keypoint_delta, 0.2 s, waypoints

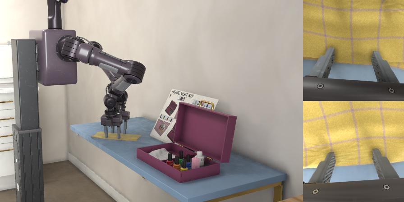R -215 591 2177, 5 98 17, 97 0 -26, 62. L -190 590 2274, -5 98 -17, -97 0 25, 62. Base. Camera 607, 0 18 98, 100 0 0

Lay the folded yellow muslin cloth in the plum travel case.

R500501501504500499495500500 L499501499506501501497500502 B500500500
